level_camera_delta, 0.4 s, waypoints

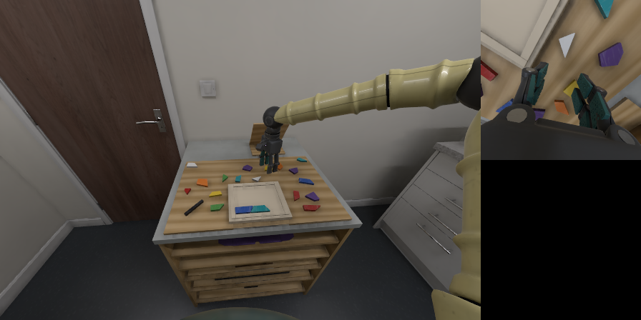R 131 457 600, 0 100 -1, -40 1 92, 55. Base. Camera 531, 0 58 82, 100 0 0

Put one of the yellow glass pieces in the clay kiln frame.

R513510549501492500500 B500500500
